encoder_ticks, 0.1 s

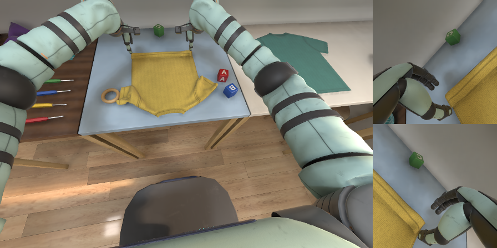R joints 87 31 -43 57 61 -80 61, 772 -122 71, 8 0 -100, 100 1 8, 43, tips 13 11 104, 18 67 105, 3 67 105. L joints 94 38 -62 59 71 -73 67, 771 137 72, 8 1 -100, -100 -1 -8, 42, tips 13 -12 105, 17 -66 105, 4 -67 105. Torso joints 120. Base. Head -9 49. Camera 223 -12 436, 39 -10 -91, -14 -99 5
3038,2399,1561,2699,2738,1136,2743,43,13,11,104,18,67,105,3,67,105,3116,2485,1338,2720,2860,1222,2811,42,13,-12,105,17,-66,105,4,-67,105,120,0,0,2048,1950,2602

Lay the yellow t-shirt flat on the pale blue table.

3034,2407,1565,2724,2744,1117,2757,43,13,11,104,18,67,105,3,68,105,3115,2497,1340,2747,2864,1205,2828,42,13,-11,105,17,-67,105,4,-67,105,120,0,0,2048,1950,2601
